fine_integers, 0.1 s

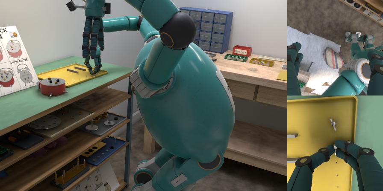R 436 -355 25, 1 -1 -100, -89 45 -1, 0, tips 0 -8 145, 12 8 146, -12 8 146. L 248 362 328, 0 0 -100, 0 -100 0, 126, tips 0 75 145, 12 -74 147, -12 -74 147. Base. Camera 14 1334 559, 8 -93 -36, -99 -11 6
43625,-35490,2529,-16525,26713,-192,0,0,-792,14493,1151,756,14617,-1151,762,14601,24848,36243,32752,-31415,1,-2,12610,0,7514,14544,1151,-7408,14653,-1151,-7408,14653,0,0,0

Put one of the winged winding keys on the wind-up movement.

43634,-35489,3129,-16597,26570,-235,45,0,-47,14117,1151,160,14447,-1152,162,14401,24843,36239,32755,-31419,8,-6,12610,0,7514,14544,1151,-7408,14653,-1152,-7408,14653,-11,0,3
